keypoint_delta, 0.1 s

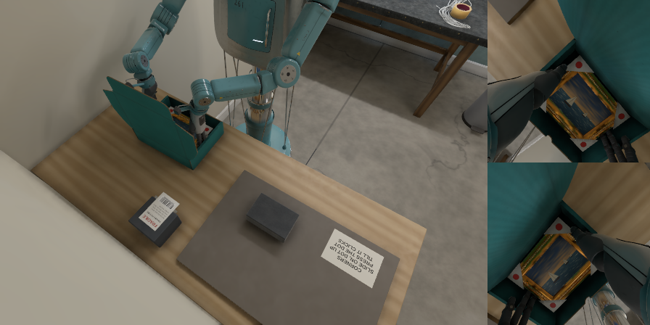R -313 818 717, 66 56 -50, -49 83 27, 29, tips 55 104 74, 27 143 98, 4 152 103. L -241 819 670, -74 56 37, -46 -82 33, 29, tips 55 -104 74, 27 -143 98, 4 -152 103. Base. Camera 922, -1 85 52, 100 1 0

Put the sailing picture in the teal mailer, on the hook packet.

R504502497494511506511483496t500500500i499487512m501488512 L496499504507513495491484507t500500500i499512510m500514513 B500500500
